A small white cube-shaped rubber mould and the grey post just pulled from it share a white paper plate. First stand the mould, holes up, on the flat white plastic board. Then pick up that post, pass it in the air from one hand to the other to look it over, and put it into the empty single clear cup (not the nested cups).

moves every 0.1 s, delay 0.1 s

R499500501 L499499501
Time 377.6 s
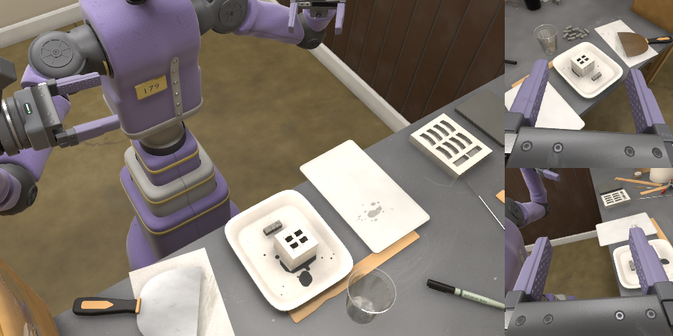C554 R453610357588510546545508411068e400657354 L525629415484520403402511518068e529674473

R499503501 L499502501
R499510500e492507501 L499510500e500510498
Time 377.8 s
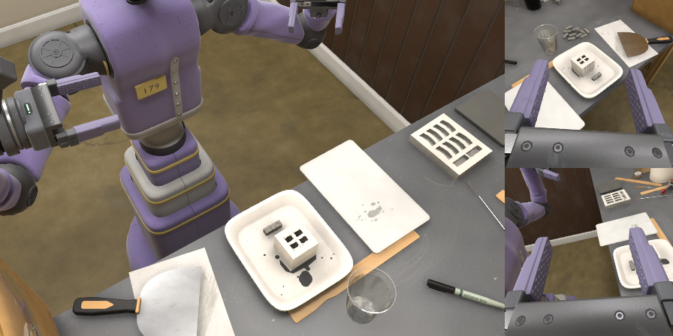C554 R453611357588510546545508411068e400657354 L525629415484520403402511518068e529674473

R500518500e486514500 L499518500e501519496
R499523500e488519500 L500523500e501524495
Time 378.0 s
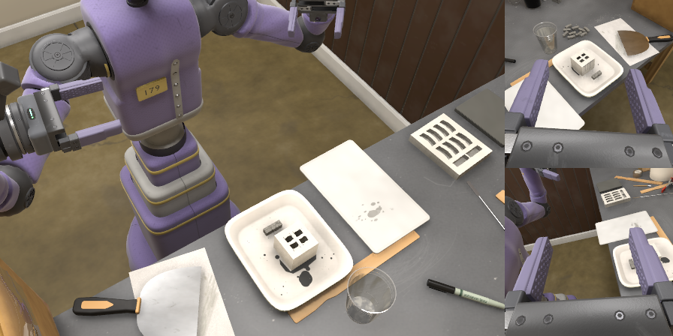C554 R453614357588510546545508411068e399658355 L525632415484520403402511518068e529676473

R499523501e491520500 L500523501e500524496
R499521501e493519500 L499521502e501522496
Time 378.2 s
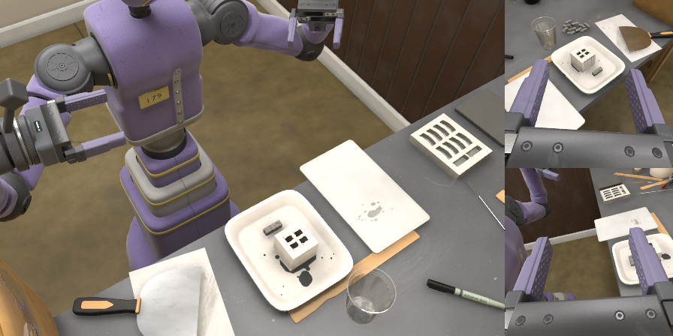C554 R453620357588510546545508411068e394665355 L525639414484520403402511518068e529684471

R498517502e494516499 L498517502e504518497
R498510503e496510497 L498510502e506511499
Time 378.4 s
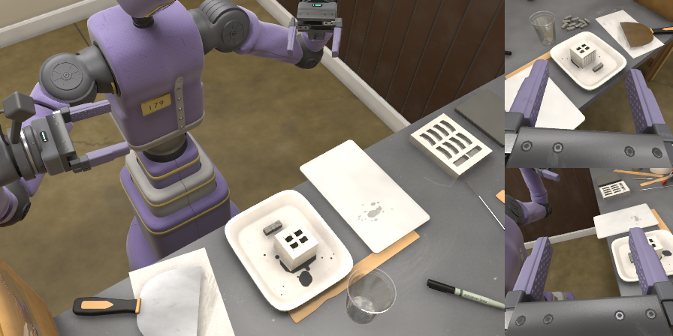C554 R453625357588510546545508411068e393669355 L525643415484520403402511518068e530688471

Re498503498 Le504503499
hold
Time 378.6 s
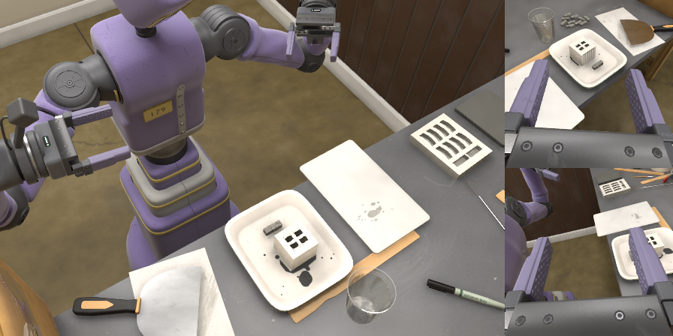C554 R453625357588510546545508411068e392670354 L524644415484520403402511518068e531689471

hold
hold
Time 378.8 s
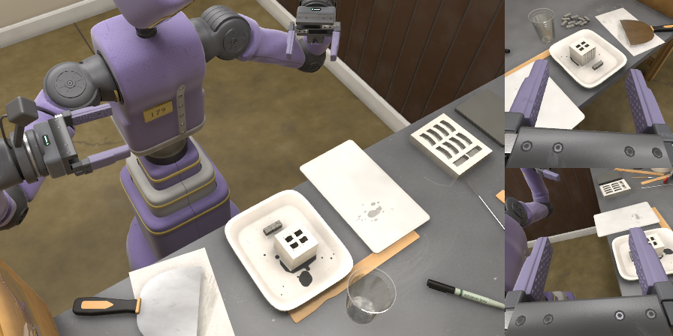C554 R453625357588510546545508411068e392669354 L524644415484520403402511518068e531689471

hold
L500503492502502499500
L501507483505504497500
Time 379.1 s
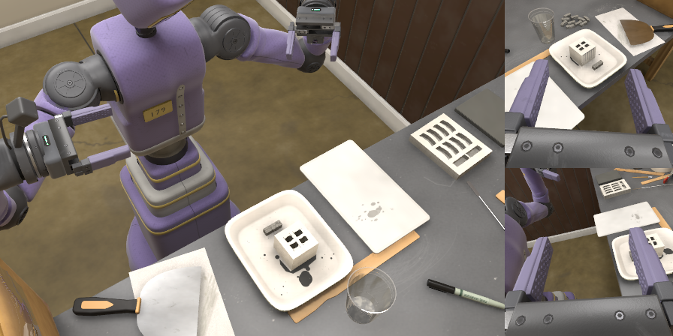C554 R453625357588510546545508411068e392669354 L524644415484520403402511518068e531689471

L501512472509506495500
L501516463511508493500
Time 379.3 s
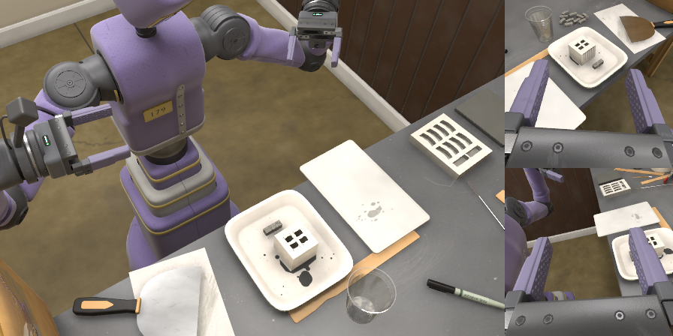C554 R453625357588510546545508411068e392669354 L525646409481526405404513523068e533686471

L499520457512510493500
L496521457513510493500e515452507
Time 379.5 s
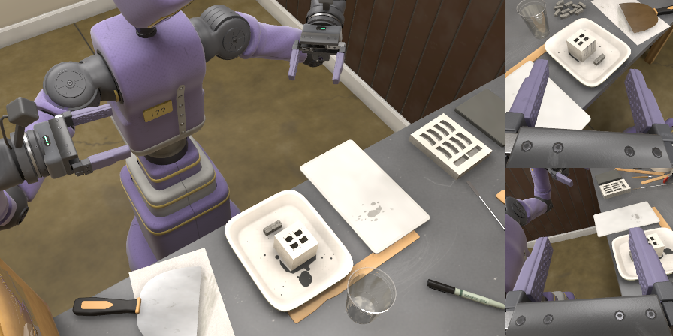C554 R453625357588510546545508411068e392669354 L525649403477533408405515529068e534683471

L496518466511507494500
L498515478507504496500e507468496
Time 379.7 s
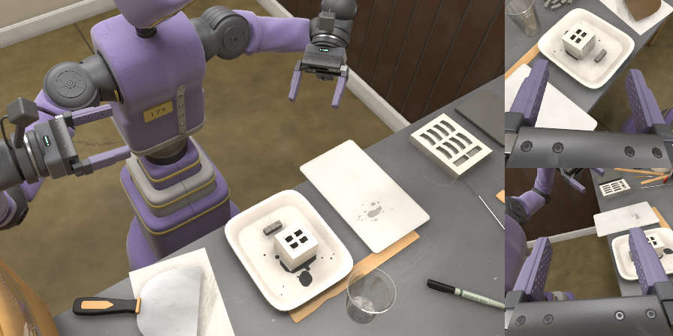C554 R453625357588510546545508411068e392669354 L524654393472543414409516538068e537673473

L499512483505503497500e507497478
L497512481506504496500
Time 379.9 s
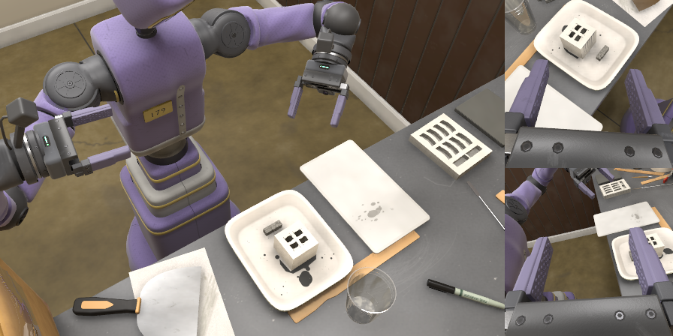C554 R452625357588510546545508411068e392669355 L524658386470550419411516543068e540666470

L494516475508506495500
L491521468511508494500
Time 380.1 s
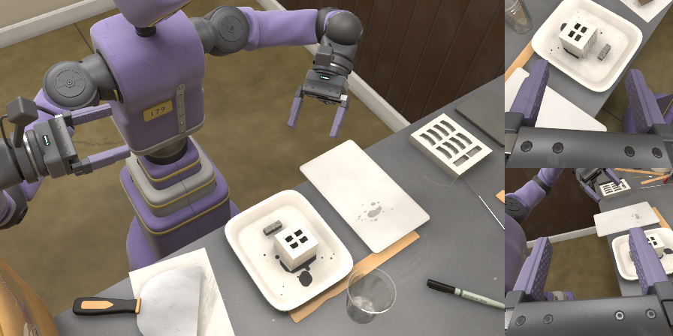C554 R453625357588510546545508411068e392669355 L524661381469555423413516547068e541669460

L490523466513510493500
L490523468513510492500
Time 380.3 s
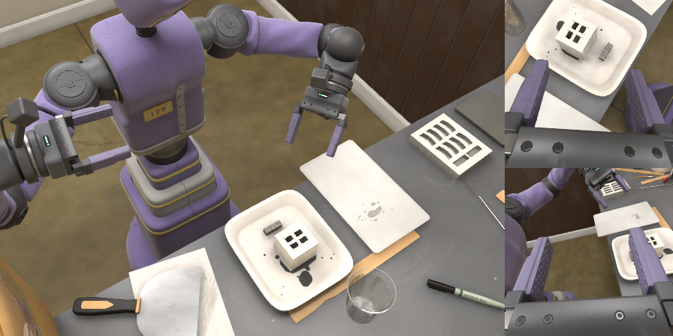C554 R453625357588510546545508411068e392669355 L522666374466564431417516554068e541670448

L491523472513510492500
R499499502 L492523475513509492500
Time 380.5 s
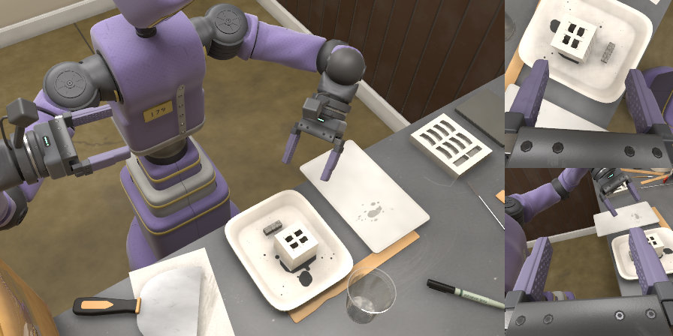C554 R453625357588510546545508411068e392669355 L520671367465572440423514562068e540670438

L493521477513509493500
L494520479513510493500
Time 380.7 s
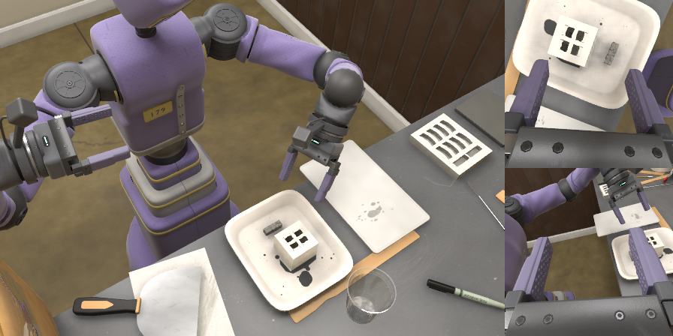C554 R452625357588510546545508411068e392669355 L518676361466580450428512569068e537669429

L497518480513510493500
L498517482513509493500
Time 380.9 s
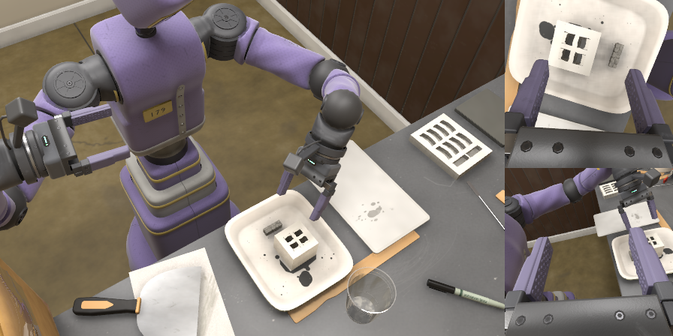C554 R452625357588510546545508411068e392669355 L517681356467586462435508575068e534666421

L499514486511508494500
L500510490509506495500
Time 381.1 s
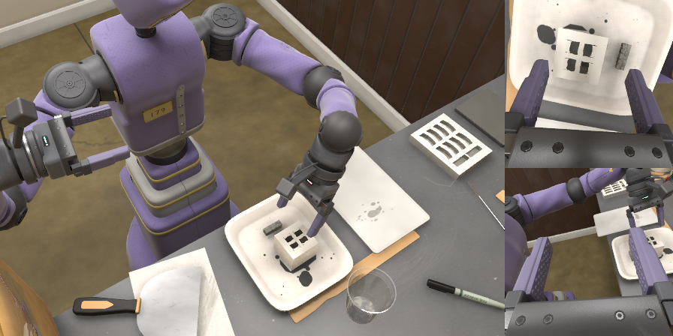C554 R452625357588510546545508411068e392669355 L517684352469591473440503580068e530663415

L500505495505504497500
hold
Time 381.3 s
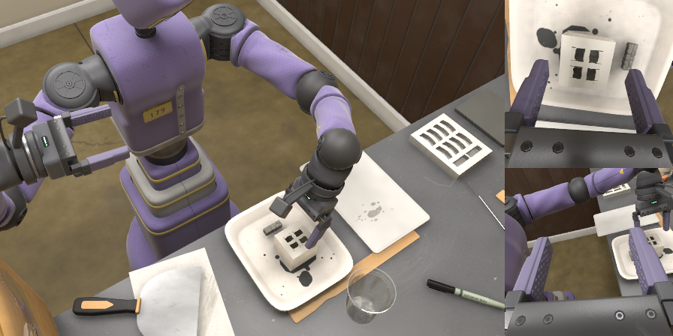C554 R452625357588510546545508411068e392669355 L517686349471594480444500583068e527662411

L500500502500500500500
L500500503
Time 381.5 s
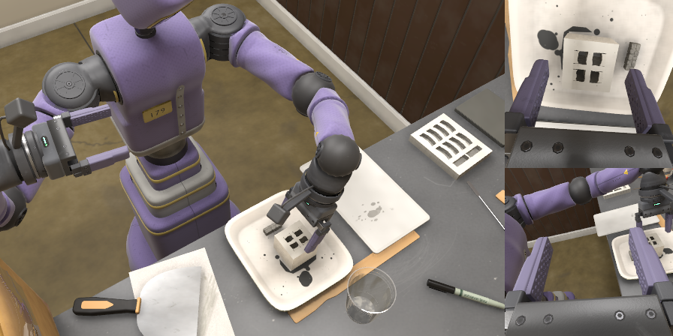C554 R452625357588510546545508411068e392669355 L517686349471594481444500583068e527662411

hold
L500508503
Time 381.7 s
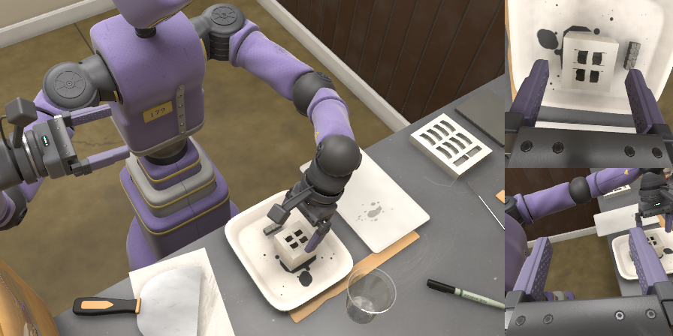C554 R452625357588510546545508411068e392669355 L517686349471594481444500583068e527662411

L500519504
L501527505
